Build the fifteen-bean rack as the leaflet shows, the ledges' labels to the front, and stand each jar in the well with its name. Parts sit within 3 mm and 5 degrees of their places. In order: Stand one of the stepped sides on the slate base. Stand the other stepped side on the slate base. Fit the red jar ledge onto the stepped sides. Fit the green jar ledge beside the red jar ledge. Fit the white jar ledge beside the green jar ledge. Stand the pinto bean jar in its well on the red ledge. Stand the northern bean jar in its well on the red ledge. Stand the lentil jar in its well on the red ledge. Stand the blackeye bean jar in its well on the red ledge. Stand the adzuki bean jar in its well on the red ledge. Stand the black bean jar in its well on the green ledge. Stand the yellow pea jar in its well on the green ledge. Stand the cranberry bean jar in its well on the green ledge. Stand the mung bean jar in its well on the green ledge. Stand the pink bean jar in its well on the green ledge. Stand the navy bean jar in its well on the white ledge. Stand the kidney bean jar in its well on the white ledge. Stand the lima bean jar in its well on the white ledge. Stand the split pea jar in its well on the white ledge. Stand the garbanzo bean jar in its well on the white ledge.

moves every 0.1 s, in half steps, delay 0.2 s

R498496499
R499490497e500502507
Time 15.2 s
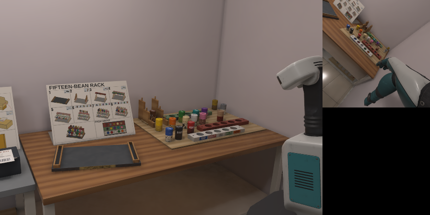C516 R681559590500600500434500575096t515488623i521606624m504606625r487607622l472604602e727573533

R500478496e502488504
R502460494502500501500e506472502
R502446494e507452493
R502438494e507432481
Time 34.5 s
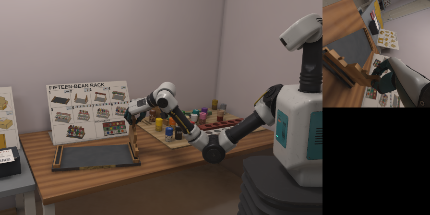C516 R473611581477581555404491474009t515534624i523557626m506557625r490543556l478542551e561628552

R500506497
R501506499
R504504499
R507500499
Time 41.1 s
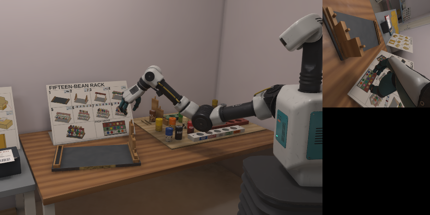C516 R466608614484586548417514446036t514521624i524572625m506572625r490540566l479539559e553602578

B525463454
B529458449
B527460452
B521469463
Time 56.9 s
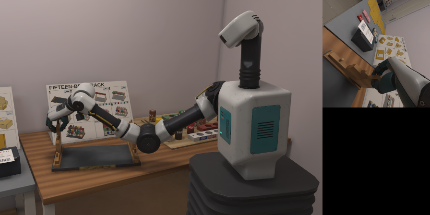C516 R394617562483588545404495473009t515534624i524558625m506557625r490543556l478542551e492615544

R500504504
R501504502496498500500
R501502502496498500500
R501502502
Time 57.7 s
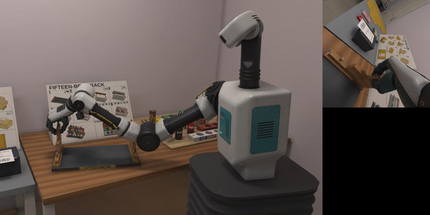C516 R394620564484591539404495473009t515534624i524558625m506558625r490543556l478542551e492614548

hold
R502496499
hold
hold
hold
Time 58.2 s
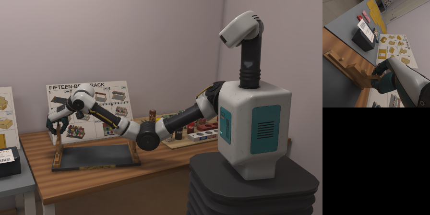C516 R393620564485591538404495473009t515534624i524558625m506557625r490543556l478542551e492614548

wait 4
Rt502520493i498490497
Rt501510497i499495498m500496498
Rt500499500i500500499m500501500
Rt500497500i500502500m500502500
Rt500496500i500504500m500504500
Rt500491500i500510500m500511500r500498502l500499502
Ri500509500m500509500r500499504l500499503
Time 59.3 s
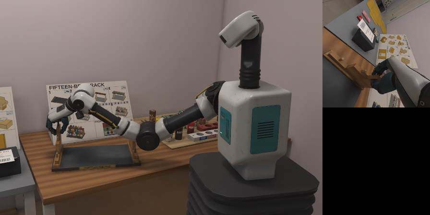C516 R393620564485591538404495473013t515531624i524559625m506559625r490543556l478542551e492614548

Rt500495500r500497504l501497504
Rt500499500r500499506l501499505
Rr500500504
Rr500500504l500500503
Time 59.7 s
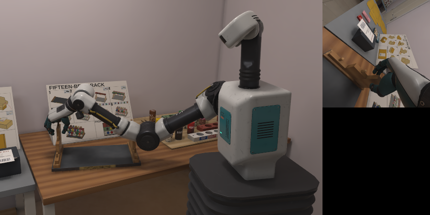C516 R393620564485591538404495473030t515524624i524569625m506569625r490541560l479539555e492614548

R503486498
R504472500r500500502l500500502
R504448500
R503428498t500499500i500502500m500502500r500500501
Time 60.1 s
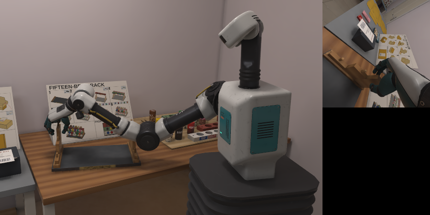C516 R394619564485591538404495473030t515524624i524569625m506569625r490540565l479539558e492613548

R503424498t500487500i500514500m500514500
R503438498t500475500i500525500m500525500
R502460499t500473500i500526500m500527500
R502480499i500517500
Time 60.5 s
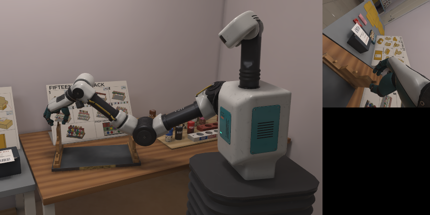C516 R394606564485591538404495473045t515517625i524577625m506577625r490540566l479539559e487606547

hold
R503496498
hold
hold
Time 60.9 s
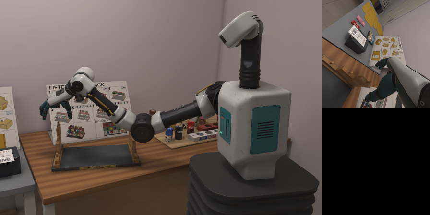C516 R394603564485591538404495473091t515494624i524600626m506600625r490540566l479539559e487605547

hold
B500500498
B499501491
B498502482
B498502472
B497503463
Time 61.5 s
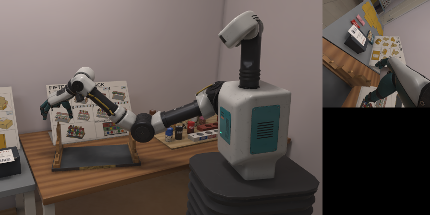C516 R395603568486591538403496475091t515494624i524600626m506600625r490540566l479539560e489605549

B496504456
B496504449
B496505441
B495505435
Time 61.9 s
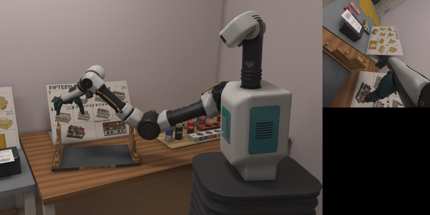C516 R407603588490591539401495486091t515494624i524600626m506600625r490540566l479539560e498605559

B495506430
B494506425
B494507422
B494507421
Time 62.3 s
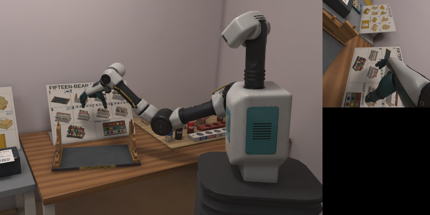C516 R431603619499591541400495507091t515494624i524600626m506600625r490540566l479539560e516605573

B494507419
B494507419
B494507420
B494506423
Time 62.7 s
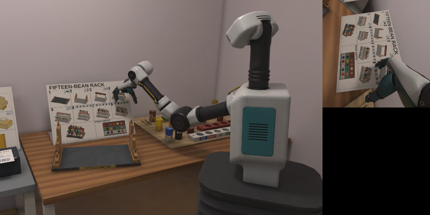C516 R468603648508591540405495531091t515494624i524600626m506600625r490540566l479539560e539605583

B494506425
B495506432
B495505435
B495504443
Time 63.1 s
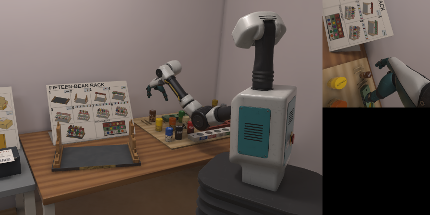C516 R509603668517591537415495552091t515494624i524600626m506600625r490540566l479539560e562605587

B496504449
B497504456
B497503464
B498502473
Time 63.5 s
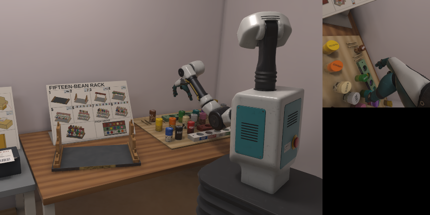C516 R542603675523591533425495566091t515494624i524600626m506600625r490540566l479539560e579605587

B499502483
B499501492
hold
hold
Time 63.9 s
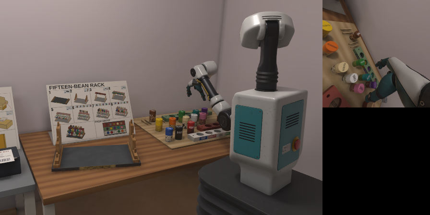C516 R555603677526591531430495571091t515494624i524600626m506600625r490540566l479539560e585605587

R508500498500508502500
R514506497500516506500
R522512499501526510500
R528514500501534512500
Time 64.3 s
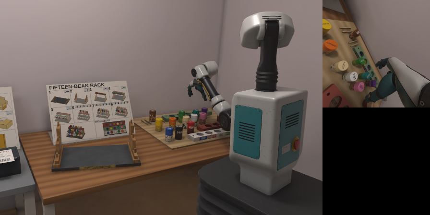C516 R556604677526592530432495573091t515494624i524600626m506600625r490540566l479539560e586606586

R532514500501538512500
R532516500501538512500
R532516500503538512500
R532516500503538512500
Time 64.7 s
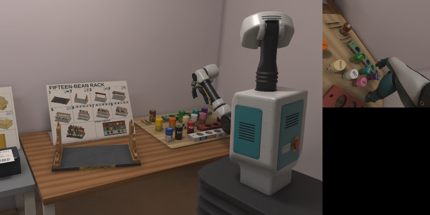C516 R562607677525594525452490587091t515494624i524600626m506600625r490540566l479539560e588610585

R532516500501540514500
R532518500501538512500
R532516500501538512500
R532516500501538512500
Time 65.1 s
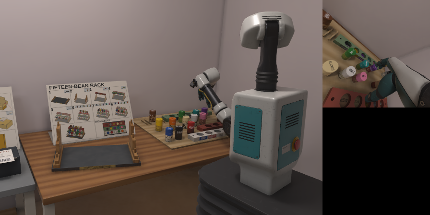C516 R569612678521596519479486597091t515494624i524600626m506600625r490540566l479539560e591612584

R532518500501538512500
R532518498501538512500
R532516498501538512500
R534516500501538512500
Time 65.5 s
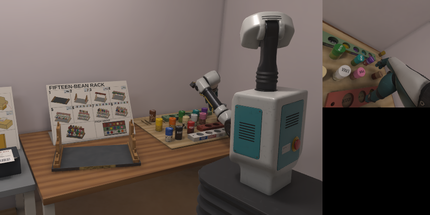C516 R575616678518597514506485599091t515494624i524600626m506600625r490540566l479539560e593614584

R532516500501538514500
R532516500501538514500
R532516498501538512500
R534518498501538512500
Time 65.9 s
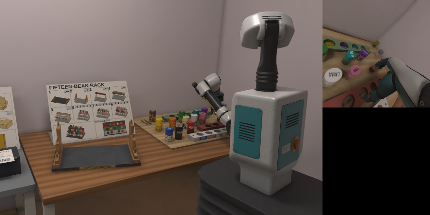C516 R581620678511599510534486593091t515494624i524600626m506600625r490540566l479539560e595614585

R534516498501538512500
R534516500501538512500
R532516500501538512500
R532518498501538512500
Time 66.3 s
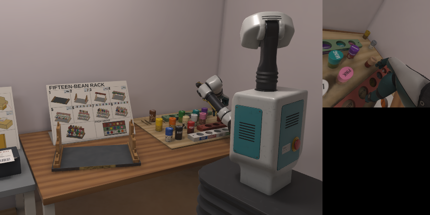C516 R588625679505600508559490580091t515494624i524600626m506600625r490540566l479539560e597613586

R532516498501536514500
R532514498501536512500
R526512498501530510500
R518508497500522506500
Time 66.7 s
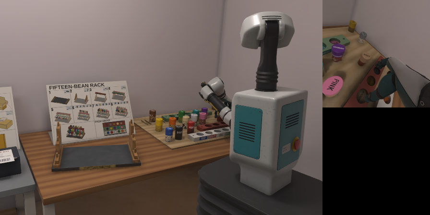C516 R595629679498600509579496562091t515494624i524600626m506600625r490540566l479539560e599611588

R510502497500512504500
hold
hold
hold
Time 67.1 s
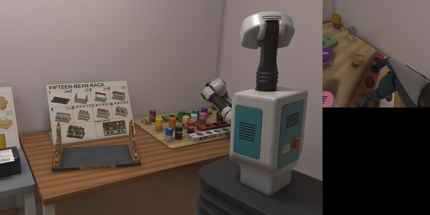C516 R598631679495599509587500550091t515494624i524600626m506600625r490540566l479539560e600610589

R500512496
R498530496
R498542496
R500544496t500505500i500496500m500495500
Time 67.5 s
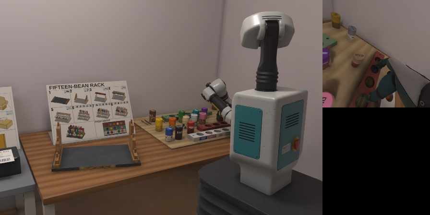C516 R598634679495599509586500550091t515494624i524600626m506600625r490540566l479539560e600611588

R500534496
R500522496t500504500i500496500m500495500
R500506498t500504500i500496500m500495500
Rt500504500m500495500
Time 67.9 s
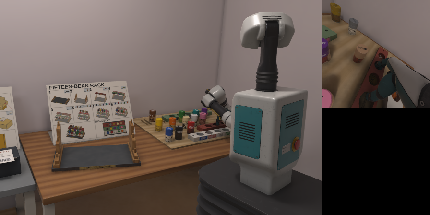C516 R598642679495599509586500550081t515499625i524595626m506595625r490540566l479539560e600614586

Rt500504500i500496500m500495500
Rt500499500i500496500m500499500
Rt500501500i500501500
Rt500509500i500498500m500496500r500500499l500500499
Rt501518501i500493501m500492500r500500497l500500497
Rt501523499i499489500m499488499l501500497
Rr500500497
